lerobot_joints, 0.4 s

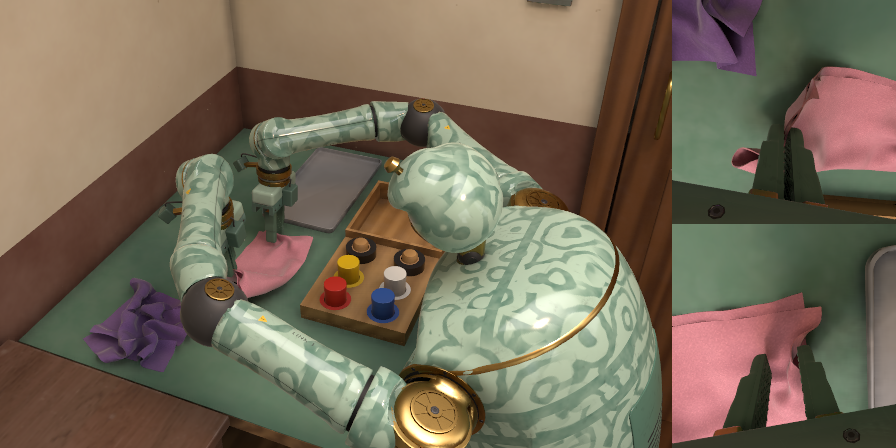R joints 127 35 -105 76 138 -98 62, 668 -210 26, 0 12 -99, 12 -99 -12, 24. L joints 128 5 -95 63 142 -106 97, 641 -16 87, 0 -14 -99, 11 -98 14, 3. Torso joints 95. Base. Camera -40 808 955, 39 -70 -59, -88 -47 -3
{"right_j1.pos": 126.6, "right_j2.pos": 34.5, "right_j3.pos": -104.6, "right_j4.pos": 75.8, "right_j5.pos": 137.8, "right_j6.pos": -98.4, "right_j7.pos": 62.0, "right_grip.pos": 22, "left_j1.pos": 127.9, "left_j2.pos": 5.0, "left_j3.pos": -94.6, "left_j4.pos": 62.8, "left_j5.pos": 142.1, "left_j6.pos": -105.5, "left_j7.pos": 97.5, "left_grip.pos": 3, "t1.pos": 95.1, "forward.pos": 0.0, "left.pos": 0.0, "turn_left.pos": 0.0}

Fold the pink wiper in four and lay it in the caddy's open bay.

{"right_j1.pos": 128.8, "right_j2.pos": 35.1, "right_j3.pos": -104.7, "right_j4.pos": 74.3, "right_j5.pos": 140.5, "right_j6.pos": -102.2, "right_j7.pos": 61.9, "right_grip.pos": 25, "left_j1.pos": 127.9, "left_j2.pos": 5.0, "left_j3.pos": -94.6, "left_j4.pos": 62.9, "left_j5.pos": 142.1, "left_j6.pos": -105.5, "left_j7.pos": 97.5, "left_grip.pos": 6, "t1.pos": 95.1, "forward.pos": -0.1, "left.pos": 0.1, "turn_left.pos": 0.0}
